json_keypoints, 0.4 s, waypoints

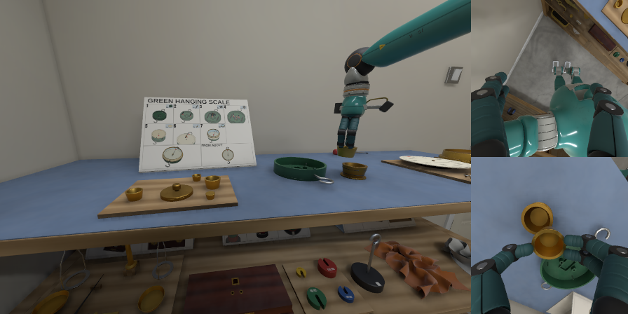R 318 -629 95, 0 0 -100, -17 99 0, 42, tips 0 -32 130, 12 28 131, -12 27 131. L 302 217 398, 0 0 -100, 0 -100 0, 126, tips 0 75 145, 12 -74 147, -12 -74 147. Base. Head -40 13. Camera 171 -60 174, 75 -63 -22, -64 -77 0
{"right": {"points": [317.5, -629.6, 214.6, 323.0, -659.7, 94.6, 312.5, -598.7, 94.7], "thumb": [0.0, -31.5, 130.5], "index": [11.5, 27.6, 130.8], "middle": [-11.5, 27.3, 130.6]}, "left": {"points": [301.9, 217.1, 517.7, 301.9, 143.9, 397.8, 301.8, 290.0, 397.6], "thumb": [0.0, 75.1, 145.4], "index": [11.5, -74.1, 146.5], "middle": [-11.5, -74.1, 146.5]}, "base": [0.0, 0.0, 0.000], "head": [-0.697, 0.227]}

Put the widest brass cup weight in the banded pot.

{"right": {"points": [301.5, -656.7, 206.6, 305.7, -680.5, 86.8, 297.7, -634.3, 86.5], "thumb": [0.0, -22.5, 126.9], "index": [11.5, 19.9, 127.8], "middle": [-11.5, 19.7, 127.6]}, "left": {"points": [302.0, 217.2, 517.8, 301.9, 144.0, 397.9, 301.9, 290.1, 397.8]}, "head": [-0.695, 0.226]}
